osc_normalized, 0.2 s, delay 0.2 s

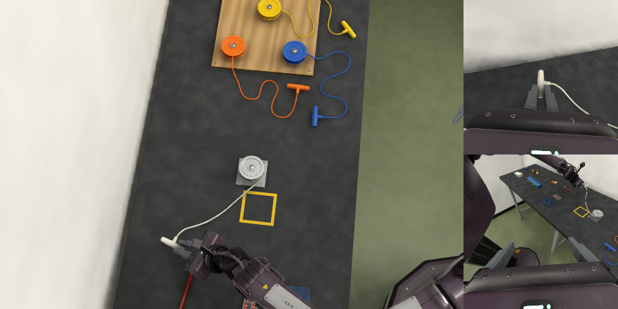R 321 -55 317, -12 77 -63, 99 17 2, 110. L 603 625 77, 74 33 -59, 40 -91 0, 13. Camera 53 776 1854, 35 -21 -91, -61 -79 -5

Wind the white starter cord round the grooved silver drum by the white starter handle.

[-0.004, 0.000, 0.001, 0.000, 0.000, 0.000, -1.00, -0.140, -0.249, 0.019, -0.004, 0.019, -0.140, 1.00]
